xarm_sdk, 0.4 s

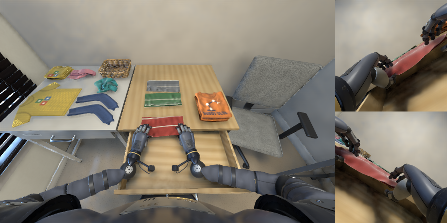R 448 -63 791, 76 25 -61, 59 14 79, 42, tips 15 23 124, 21 74 125, 4 85 125, -13 75 121, -28 71 109. L 446 110 790, 76 -22 -61, -60 12 -79, 33, tips 16 -33 122, 21 -80 125, 4 -83 125, -12 -82 121, -28 -84 109. Base. Head 0 52. Camera 125 0 1406, 61 0 -79, 0 -100 0
right.set_servo_cartesian([448.0, -62.8, 791.4, 127.4, -2.4, 106.2])
right.set_gripper_position(368)
right.move_thumb(15.1, 23.2, 124.1)
right.move_index(21.1, 74.3, 125.0)
right.move_middle(3.9, 85.2, 125.1)
right.move_ring(-12.8, 75.3, 121.4)
right.move_little(-27.6, 71.5, 109.2)
left.set_servo_cartesian([445.7, 110.2, 789.8, -127.7, -2.5, -104.2])
left.set_gripper_position(295)
left.move_thumb(16.0, -33.2, 121.7)
left.move_index(21.1, -79.7, 125.3)
left.move_middle(4.1, -83.4, 124.9)
left.move_ring(-12.4, -81.7, 121.3)
left.move_little(-27.8, -84.0, 109.3)
base.move(0.0, 0.0, 0.0)
head.move(0.1, 52.1)

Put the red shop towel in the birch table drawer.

right.set_servo_cartesian([450.8, -62.0, 794.0, 126.8, -2.4, 106.3])
right.set_gripper_position(270)
right.move_thumb(15.2, 27.8, 123.6)
right.move_index(21.2, 73.5, 125.1)
right.move_middle(4.0, 71.7, 124.7)
right.move_ring(-11.8, 76.0, 121.5)
right.move_little(-27.7, 71.4, 109.3)
left.set_servo_cartesian([447.6, 110.2, 792.7, -126.8, -2.4, -104.2])
left.set_gripper_position(246)
left.move_thumb(15.1, -26.8, 124.0)
left.move_index(21.1, -67.5, 125.9)
left.move_middle(4.1, -69.9, 125.3)
left.move_ring(-12.4, -68.1, 121.4)
left.move_little(-27.9, -70.3, 108.9)
head.move(0.0, 52.0)
